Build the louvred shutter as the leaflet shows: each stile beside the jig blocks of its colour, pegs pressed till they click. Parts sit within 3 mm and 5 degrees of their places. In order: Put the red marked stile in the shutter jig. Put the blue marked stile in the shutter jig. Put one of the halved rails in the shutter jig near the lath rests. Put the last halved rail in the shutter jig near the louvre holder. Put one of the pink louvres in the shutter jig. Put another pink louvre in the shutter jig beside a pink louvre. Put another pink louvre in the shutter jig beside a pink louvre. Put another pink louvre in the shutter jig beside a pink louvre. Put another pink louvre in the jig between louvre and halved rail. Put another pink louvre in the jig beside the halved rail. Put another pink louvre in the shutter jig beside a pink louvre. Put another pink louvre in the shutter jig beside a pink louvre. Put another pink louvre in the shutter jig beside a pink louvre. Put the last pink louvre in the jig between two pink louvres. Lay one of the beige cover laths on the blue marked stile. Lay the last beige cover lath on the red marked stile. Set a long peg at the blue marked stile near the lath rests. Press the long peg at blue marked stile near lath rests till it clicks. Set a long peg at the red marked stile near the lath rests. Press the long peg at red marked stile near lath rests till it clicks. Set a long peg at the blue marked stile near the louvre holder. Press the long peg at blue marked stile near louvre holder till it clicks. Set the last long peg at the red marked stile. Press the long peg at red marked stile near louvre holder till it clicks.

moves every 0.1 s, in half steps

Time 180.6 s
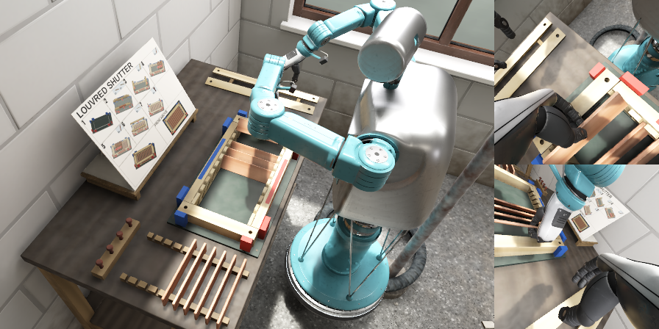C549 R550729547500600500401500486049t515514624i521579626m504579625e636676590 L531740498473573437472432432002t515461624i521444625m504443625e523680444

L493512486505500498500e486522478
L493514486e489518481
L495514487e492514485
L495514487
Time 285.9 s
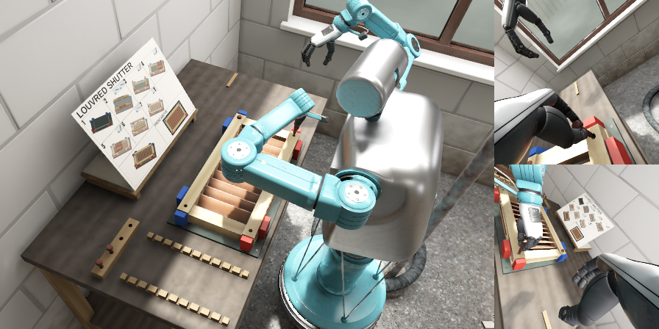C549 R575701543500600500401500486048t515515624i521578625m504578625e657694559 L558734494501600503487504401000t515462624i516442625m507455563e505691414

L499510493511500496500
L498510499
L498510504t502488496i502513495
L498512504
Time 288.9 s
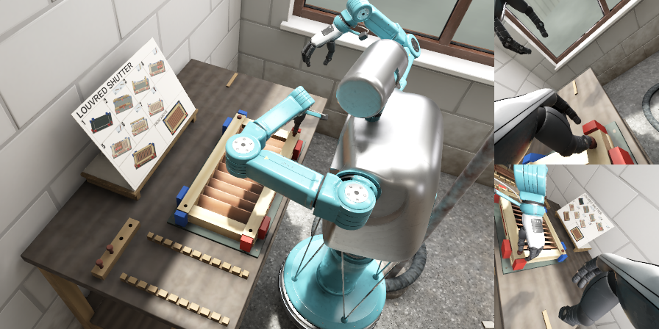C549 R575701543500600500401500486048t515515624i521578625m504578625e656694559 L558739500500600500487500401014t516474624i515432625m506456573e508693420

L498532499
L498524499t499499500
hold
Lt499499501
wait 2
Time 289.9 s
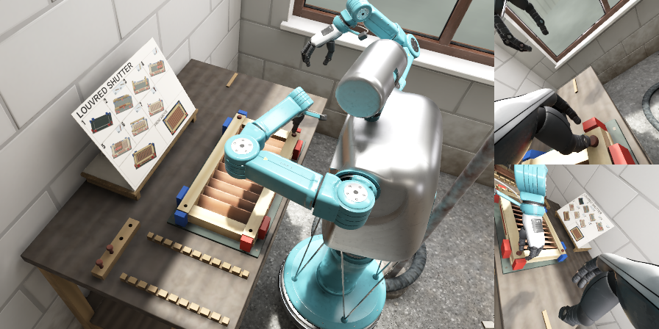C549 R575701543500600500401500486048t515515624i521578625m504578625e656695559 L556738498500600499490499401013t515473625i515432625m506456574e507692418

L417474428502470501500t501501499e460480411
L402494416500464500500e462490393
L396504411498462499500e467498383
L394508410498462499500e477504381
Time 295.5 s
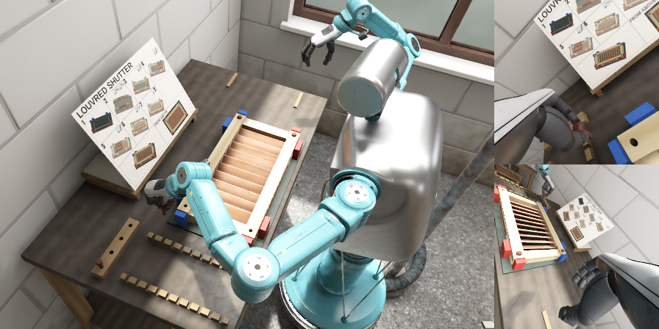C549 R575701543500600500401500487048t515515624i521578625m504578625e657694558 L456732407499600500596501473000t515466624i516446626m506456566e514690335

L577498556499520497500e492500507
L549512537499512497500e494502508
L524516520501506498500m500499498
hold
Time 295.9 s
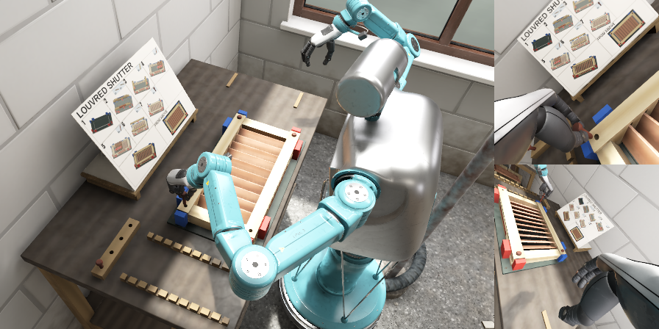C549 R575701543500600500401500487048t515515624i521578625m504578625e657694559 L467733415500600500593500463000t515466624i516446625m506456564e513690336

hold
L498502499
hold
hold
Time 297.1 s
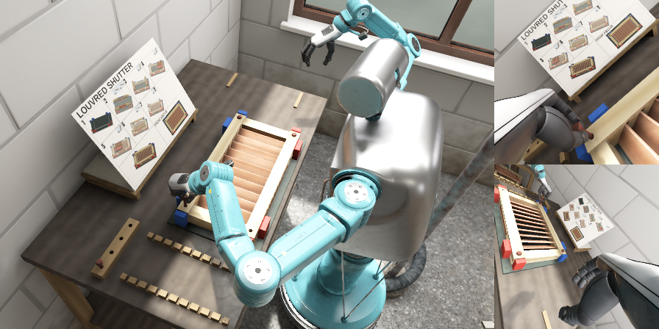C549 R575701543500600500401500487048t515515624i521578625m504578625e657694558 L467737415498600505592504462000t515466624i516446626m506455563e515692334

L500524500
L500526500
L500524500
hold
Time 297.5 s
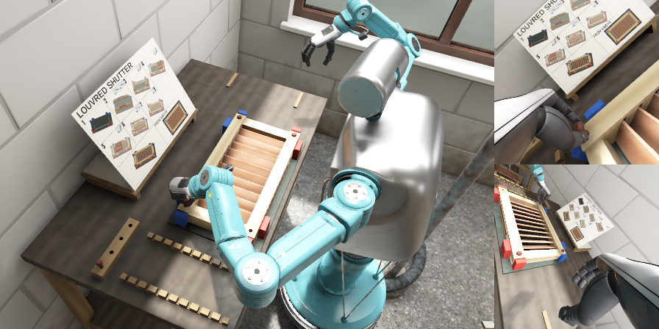C549 R575701543499600500401500487048t515515624i521578625m504578625e657694558 L467742416498600505592504462000t515465624i516446625m506455563e515694334

L501512498
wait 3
L500502500t501494498i501506498
L500500500t501500500i500501500
L500498500t500501500i500499500
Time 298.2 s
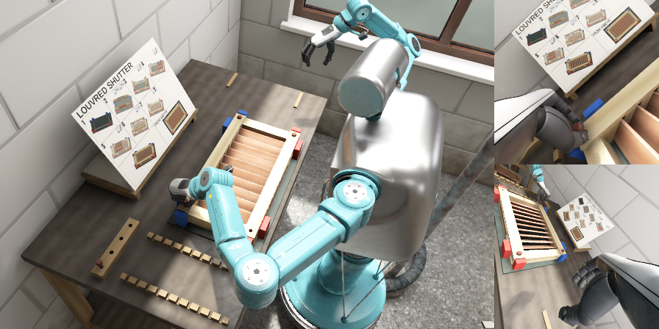C549 R575701543500600500401500487048t515515624i521578625m504578625e657694558 L467743416498600505592504462001t515466624i516446626m506455563e515694334

Lt500501500i500498500
L500494500t500502500i500498500
L500488500t500503500i500497500
L500470500t500508500i499489499m500501504
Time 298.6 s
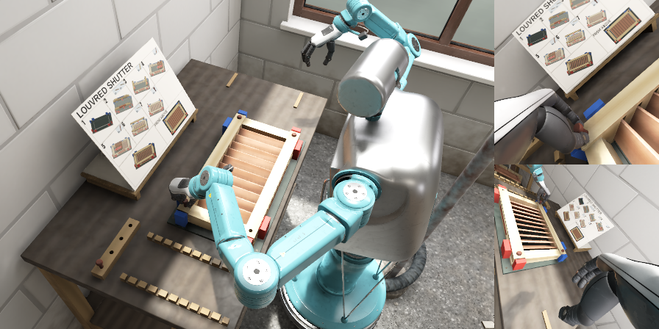C549 R575701543500600500401500487048t515515624i521578625m504578625e657694558 L467742415498600505592504462004t515468624i516443626m506455563e515694334

L497454501t500509500
L486454507496500498500t500508500i499490499m500501508
L474468512491500496500t500502500i499496500m500500505
L477496511491500496500t500498500m500500504
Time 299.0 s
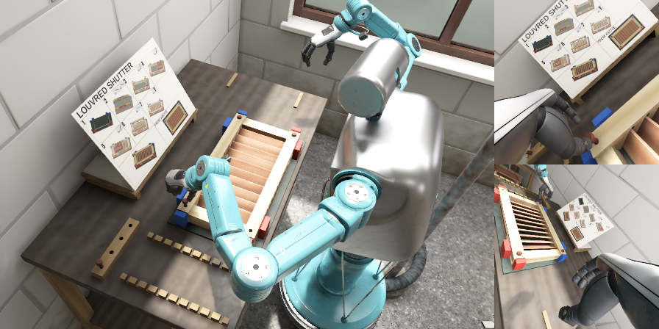C549 R575701543500600500401500487048t515515624i521578625m504578625e657694558 L465733417499600502592502462019t515478624i515431625m506456570e513691337

L488520507t500496500i500501500m500500502
L497532501497500501500m500500502
L498528499m500500502e499502502
L500532500m500500502
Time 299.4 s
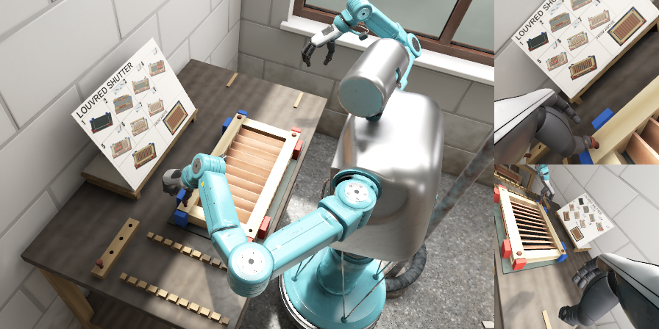C549 R576701543499600500401499486048t515515624i521578625m504578625e657694558 L463736418499600500592501462015t516474624i515432625m506456572e511691339

L499538497m500500502
L499540497m500500502
L500534496t499500501
L499526497
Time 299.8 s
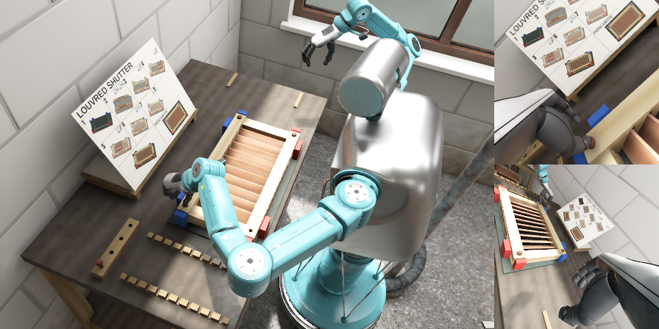C549 R576701543499600500401500487048t515515624i521578625m504578625e657694558 L463741418500600500592500462014t516474624i515432625m506457574e511693339

hold
Lt499499501
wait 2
L500502496t499499500
L496486494
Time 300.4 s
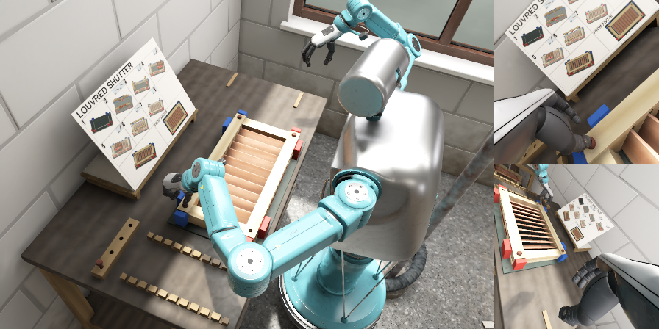C549 R576701543499600500401500487048t515515624i521578625m504578625e657694558 L463741418500600500592499462014t516473625i515432625m506457574e511693339

L473470472499494502500
L449464449502486501500
L425482425502480501500t500501499
L409504413500478500500
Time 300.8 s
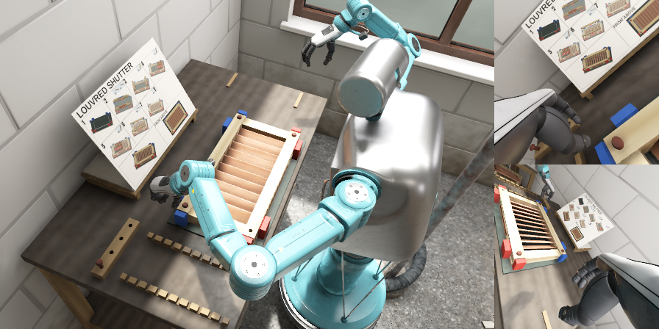C549 R575701543499600500401499486048t515515624i521578625m504578625e657694558 L454736408500600500595500470014t515473625i515432625m506457574e513691336

L401514405500476500500e503500495
L401514405499474502500e496498503
L402514403499474502500
L403514405499476502500
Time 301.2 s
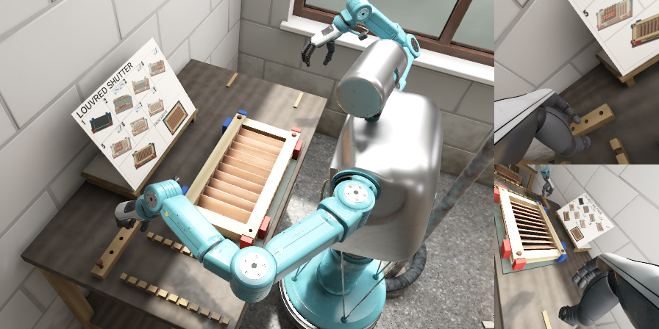C549 R575701543499600500401500486048t515515624i521578625m504578625e656694559 L434739388501600500599499487014t515474624i515432625m506457574e513692337

L408514410499476502500
L415514418499478502500
L436510439499484502500
L459506461499490502500
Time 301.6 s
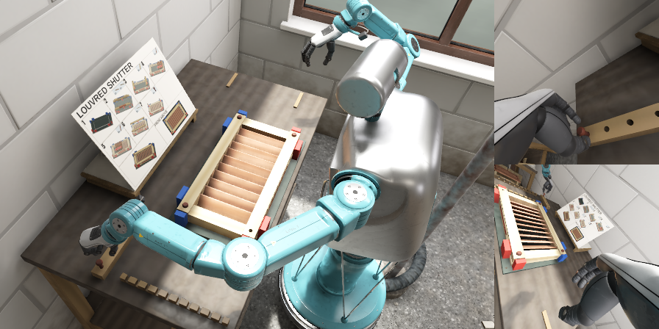C549 R575701543500600500401500487048t515515624i521578625m504578625e656694559 L417741371501600500600499502014t515474624i515432625m506457574e508693343

L479502483499494502500
hold
hold
hold
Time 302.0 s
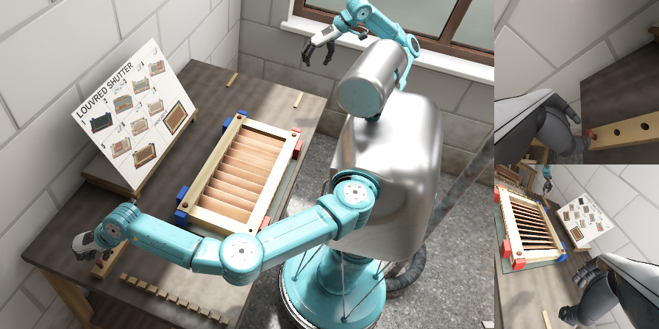C549 R575701543500600500401500487048t515515624i521578625m504578625e656694559 L414741369501600500600499505014t515474624i515432625m506457574e507694345

L501512498
L501524498
L501534498
L500536500502500501500t501498500i500501500
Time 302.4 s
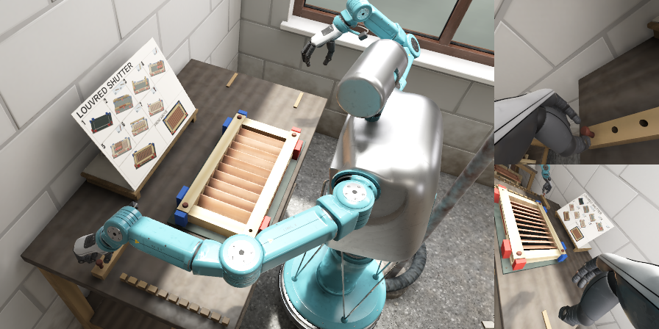C549 R575701543500600500401500486048t515515624i521578625m504578625e656694559 L414745369500600500600500505014t515474624i515432625m506457574e507695345

L500532500t501496500i500503500
L500522500e500502500
L500512500t500497500i500504500
L500504500t500497500i500504500
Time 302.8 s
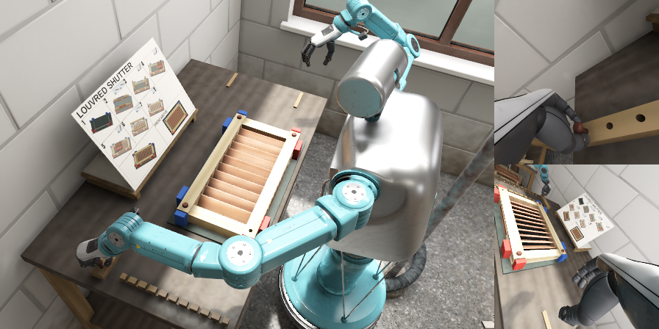C549 R575701543500600500401500487048t515515624i521578625m504578625e656694559 L414750369500600501600500505010t515470624i515434625m506457574e507696345

hold
Lt500497500i500504500
Li500504500
Lt499497500i500504500
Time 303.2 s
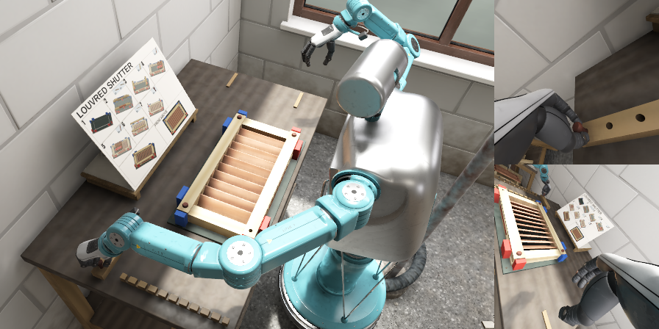C549 R575701543500600500401500487048t515515624i521578625m504578625e656694559 L414751369500600501600500505005t516468624i515438625m506457574e507696345

Lt499497500i500504500
Lt500497500i501504500
Lt500497500i500504500
L500492500t500499499i500502499
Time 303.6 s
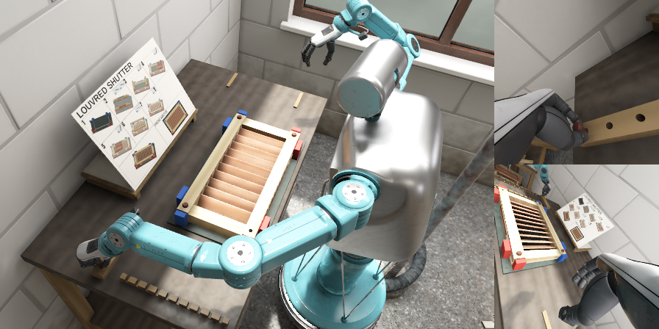C549 R575701543500600500401500486048t515515624i521578625m504578625e656694559 L414751369500600501600500505001t515465624i516442626m506456574e507696345

L500476500t501494498i501506497m500500498
L514456504499506502500t501489496i502511495m500500497
L537442511499518502500t501488496i502512496
L572448516500534500500m500500497
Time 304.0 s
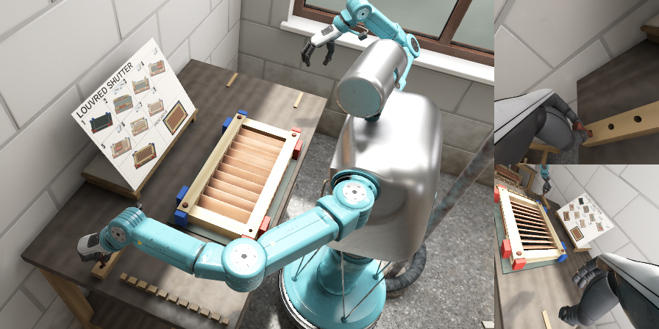C549 R575701543500600500401500486048t515515624i521578625m504578625e656694559 L418743370499600500600501499000t515464623i516444625m506456572e510694341

L603466525501550498500m500500497
L625484530499560497500m500500497
L632488534499566497500m500500497
L633488536501566498500
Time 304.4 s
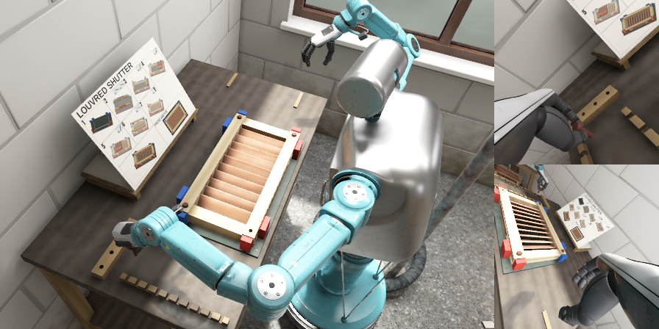C549 R575701543500600500401500486048t515515624i521578625m504578625e656694559 L441738376499600499592500461000t515464623i516444625m507456568e523692325

L634488535501566498500m500500497
L634490535501566498500
L634488535502566496500m500500497
L633488536500566496500
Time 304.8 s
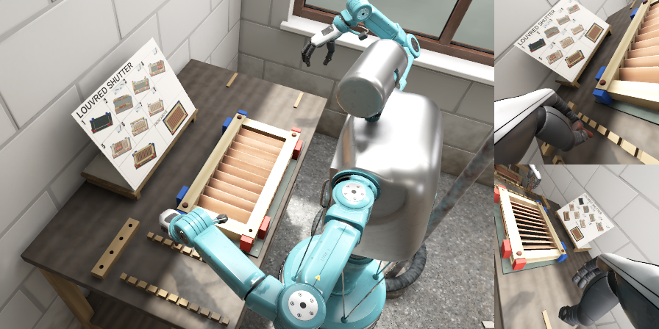C549 R575701543500600500401500487048t515515624i521578625m504578625e656694559 L468735383499600499565500424000t515464623i516444625m507456565e536691316

L634488535499566497500
L634490535501566498500m500499498
L632488534502566496500
L628490534502564496500
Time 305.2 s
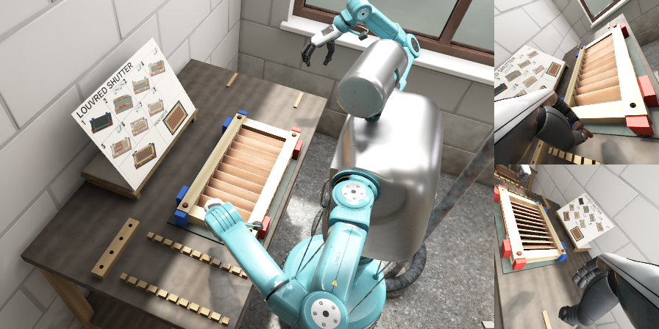C549 R575701543500600500401500487048t515515624i521578625m504578625e656694559 L496733390499600499524500403000t515464623i516444625m507455563e545689311

L621494533501560498500e512502494
L598502526499550497500e504506497
L563514517499532497500e498504499
L531518508501516498500e498504499
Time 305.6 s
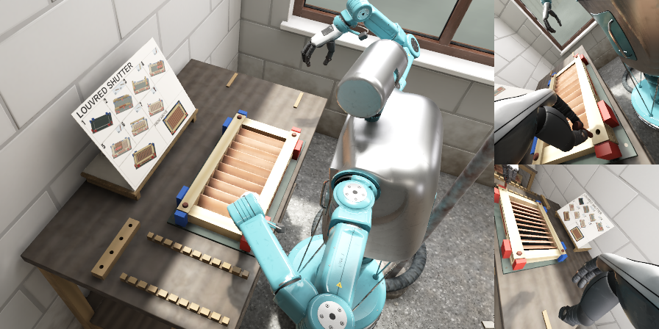C549 R575701543500600500401500486048t515515624i521578625m504578625e656695559 L514732395498600499492499400000t515464623i516444625m507455563e547689311

L512510503
L504504502501502498500
hold
L500500500
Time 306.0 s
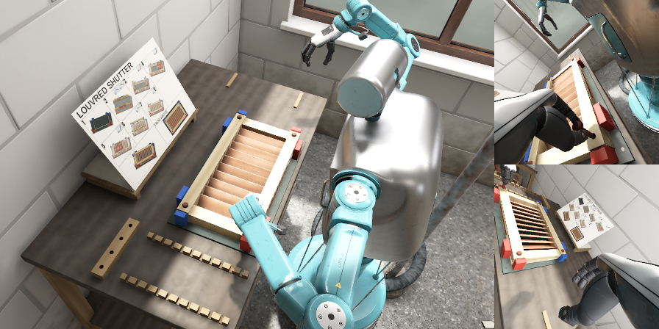C549 R575701543500600500401500486048t515515624i521578625m504578625e656694559 L517734396499600500487500401000t515464623i516444625m507455563e547690311

hold
L499500497503500499500
L497504496508500497500
L498506495511498496500
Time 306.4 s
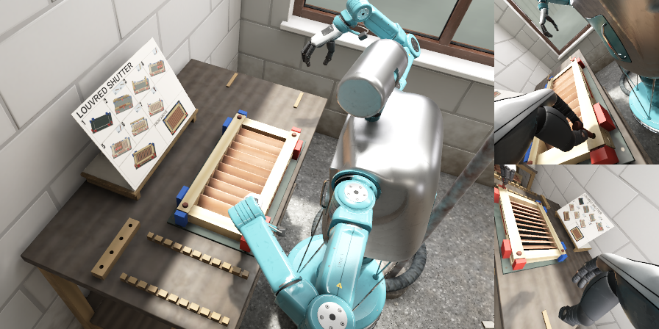C549 R575701543500600500401500486048t515515624i521578625m504578625e656694559 L517735395500600502487502401000t515464623i516444625m507455563e548690310

L498506495511498496500
L500508500
L498510504
L498512504
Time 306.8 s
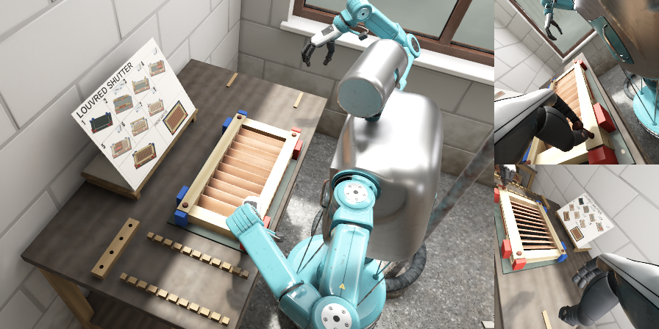C549 R575701543500600500401500487048t515515624i521578625m504578625e656694559 L517736395502600507488507401000t515464623i516444625m507455563e550690310

L500514500
L500520500
L500524500
L500524500
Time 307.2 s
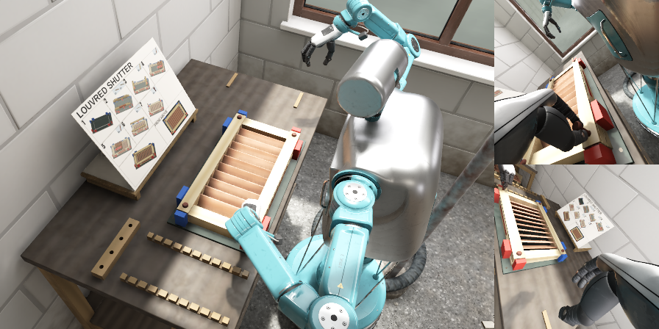C549 R575701543500600500401500487048t515515624i521578625m504578625e656694559 L517740395502600507488507401000t515464623i516444625m507455563e549690310

L500520500
L500514500
hold
L500504500
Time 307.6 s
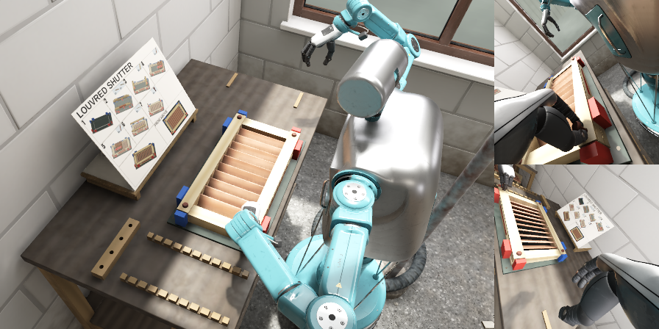C549 R575701543500600500401500486048t515515624i521578625m504578625e656694559 L517743395502600507488507401000t515463623i516444625m507455563e549690310

hold
hold
L500502500t501495499i501505498
L500500500t500501500i500501500
L500498500i500499500
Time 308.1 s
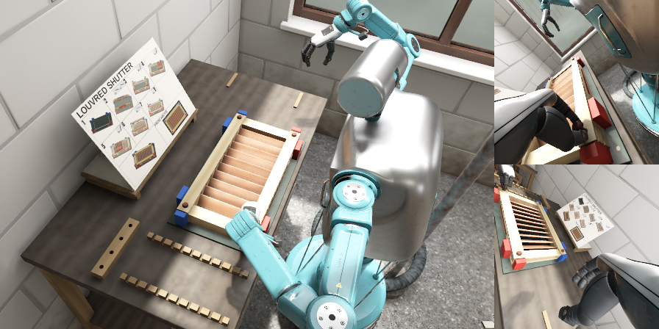C549 R575701543500600500401500487048t515515624i521578625m504578625e656694559 L517743395502600507488507401001t515465624i516443625m507455563e549690310

L500496500t500501500i500498500
L500494500t500502500i500498500
L500488500t500503500i499497500
L500470500t500508500i499492500m500502503
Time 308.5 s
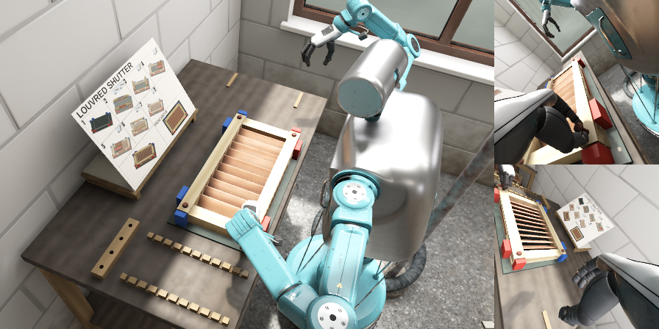C549 R575701543500600500401500487048t515515624i521578625m504578625e656694559 L517741395502600507488507401004t515467624i516441625m507455563e549690310

L501454503t500508500i499492500m500502505
L503454517495500502500t501508500i500493499m500501507
L505470531488500503500t500502500i500497500m500500504
L504498529488500503500
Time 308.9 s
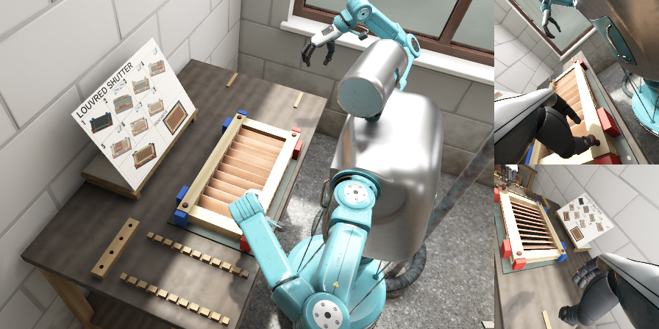C549 R575701543500600500401500487048t515515624i521578625m504578625e656694559 L517733399500600501488501401016t515475624i515432625m507457569e545690311

L501520516m500500502
L502530505
L500528500i500501500
L500530500t500500501m499500502
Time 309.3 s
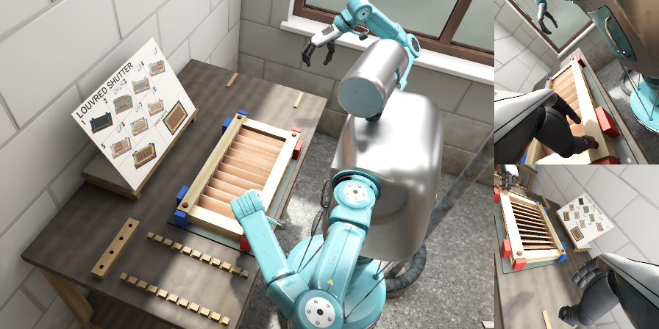C549 R576701543499600500401499486048t515515624i521578625m504578625e656694559 L518737400500600500488500401014t515474624i515432625m507457571e542690313

L498534499
L500534500m500500502
L500530500t499500501m500500502
hold
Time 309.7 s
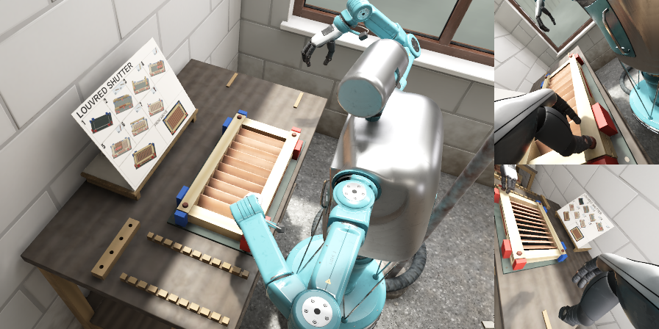C549 R576701543499600500401499486048t515515624i521578625m504578625e656694559 L518741401500600499488499401014t516474624i515432625m506457573e542690313

L499518497
Lm500499501
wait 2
L500500500t498500500
L498480495t498503500i500497500
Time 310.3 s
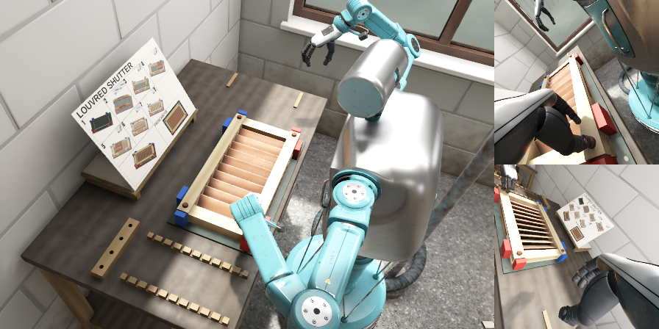C549 R575701543500600500401500487048t515515624i521578625m504578625e657694559 L518741400500600499488499401014t515473625i515433625m506456574e542690313

L495446473t499510500i500491500
L494418448t501515500i500486500
L489414424t501514500i500486500
L487426414e558502481
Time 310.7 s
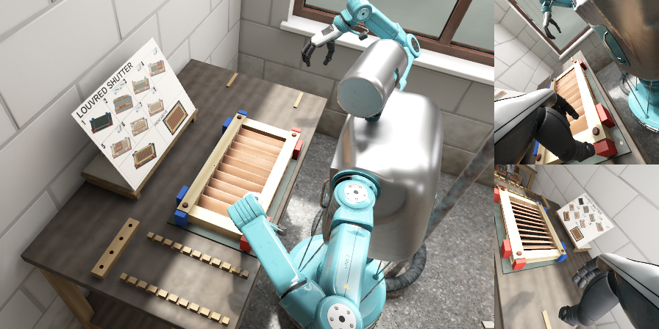C549 R575701543499600500401499486048t515515624i521578625m504578625e656694559 L516725389500600500488500401035t515488625i515418625m506456574e550689310

L490446427e541508488
L494466451
L496484476
hold
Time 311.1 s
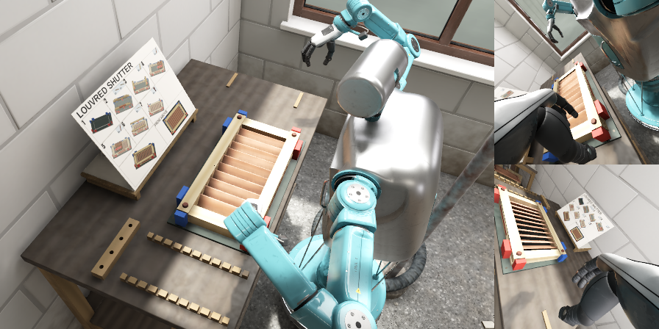C549 R575701543499600500401500487048t515515624i521578625m504578625e656694559 L515719380500600500488500401039t515490625i515416625m506456574e556690308

hold
hold
hold
hold
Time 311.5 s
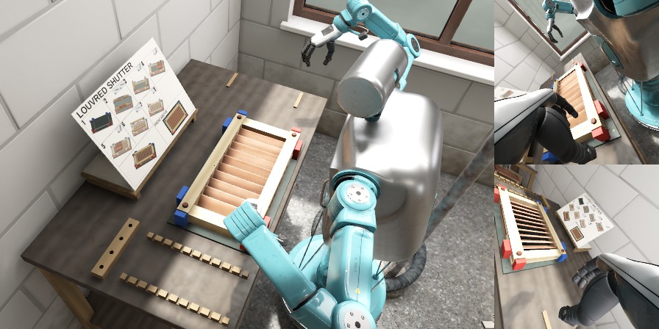C549 R575701543500600500401500487048t515515624i521578625m504578625e656694559 L515719380500600500488500401039t515490625i515416625m506456574e556690308

hold
hold
hold
hold
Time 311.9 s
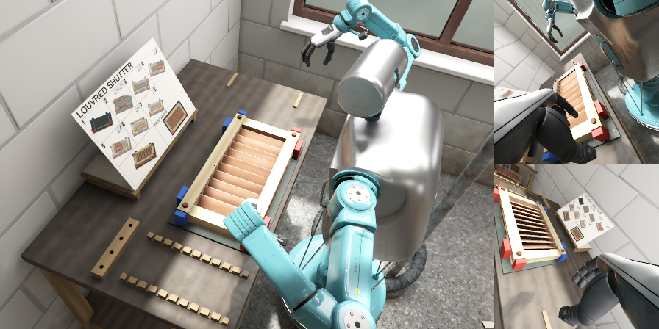C549 R575701543500600500401500486048t515515624i521578625m504578625e656694559 L515719380500600500488500401039t515490625i515416625m506456574e556690308

done
